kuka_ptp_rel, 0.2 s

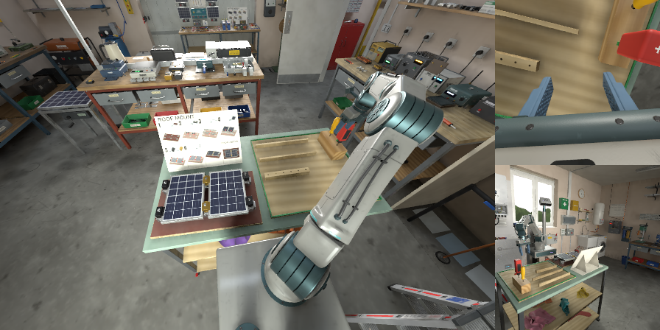R joints 55 43 22 65 -6 69 -55, 555 -412 257, 17 7 -98, 31 -95 -1, 65. Torso joints 610. Base. Camera 0 137 738, 64 -11 -76, -17 -99 0

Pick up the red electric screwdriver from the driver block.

PTP_REL {A1 -1.90, A2 6.12, A3 -2.49, A4 -13.84, A5 0.36, A6 5.57, A7 5.70}
GRIP(67.0)
